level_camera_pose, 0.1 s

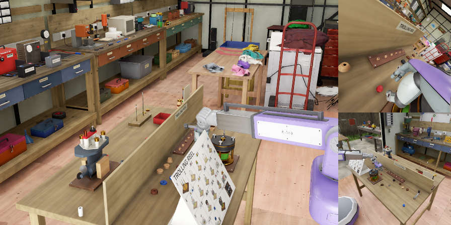R 146 821 1666, 1 100 0, -4 0 100, 32, tips 15 24 122, 24 71 123, 7 71 123, -8 31 78, -18 32 70. Base. Camera 907, 0 36 93, 100 0 0
R536705667501600500496500600032t500500500i500500500m500500500r500500500l500500500 B500500500

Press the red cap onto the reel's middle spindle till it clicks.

R536711667500600499485501599032r499500499
